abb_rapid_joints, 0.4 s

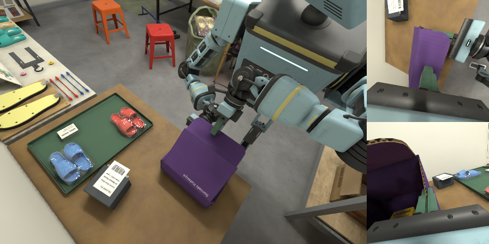R joints 30 29 -61 115 -66 -67 89, 463 -124 897, 100 -4 1, -4 -100 -5, 2. L joints 118 7 -98 113 70 -88 19, 417 -37 1003, 43 1 -90, -90 -2 -43, 0. Torso joints 460. Base. Camera 776 39 1498, -50 -30 -81, -64 75 12
T_ROB_R: MoveAbsJ [30.0,28.9,-61.3,115.4,-66.4,-66.6,88.8], vmax, fine, tool0;
T_ROB_R: g_MoveTo 2.2;
T_ROB_L: MoveAbsJ [117.9,7.0,-98.2,112.9,69.9,-87.9,18.5], vmax, fine, tool0;
T_ROB_L: g_MoveTo 0.0;
Set_torso [459.6];
Set_base [0.0,0.0,0.0];

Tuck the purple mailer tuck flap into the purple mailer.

T_ROB_R: MoveAbsJ [30.0,28.9,-61.3,115.5,-66.6,-66.7,88.8], vmax, fine, tool0;
T_ROB_R: g_MoveTo 0.0;
T_ROB_L: MoveAbsJ [113.7,7.1,-102.1,108.6,64.9,-84.1,16.2], vmax, fine, tool0;
T_ROB_L: g_MoveTo 0.4;
Set_base [0.1,-0.1,0.0];
